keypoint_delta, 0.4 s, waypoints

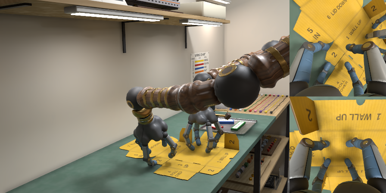R 242 451 1319, 0 100 0, -98 0 -22, 78, tips 0 -49 179, 49 0 179, 0 49 179, -49 0 179. L 43 433 1199, 26 87 42, 46 -50 73, 78, tips 0 49 179, 50 0 179, 0 -49 178, -49 0 179. Base. Camera 472, -1 17 99, 100 3 0

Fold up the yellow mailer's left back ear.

R501512500507500502493500499t500498501i503501502m498505502r499503502 L503500506503498503499503496t500500500i500500500m500499501r500500500 B500500500
